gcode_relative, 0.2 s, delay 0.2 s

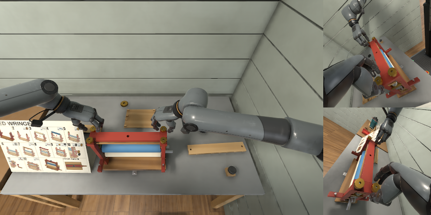R 476 -9 288, 0 -2 -100, 36 93 -1, 35, tips 17 21 123, 26 72 125, 6 72 124, -13 40 67. L 472 294 295, 0 1 -100, -7 100 1, 35, tips 17 -21 123, 26 -72 125, 6 -73 125, -13 -40 67. Base. Head 0 50. Camera 127 -1 850, 64 0 -77, 0 -100 0

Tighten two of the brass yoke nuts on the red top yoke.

T1 G91 G1 X0.5 Y0.1 Z-0.2 A0.3 B0.0 C12.4 S35.0
T2 G91 G1 X-0.3 Y-0.3 Z-0.1 A0.3 B0.2 C11.9 S35.3
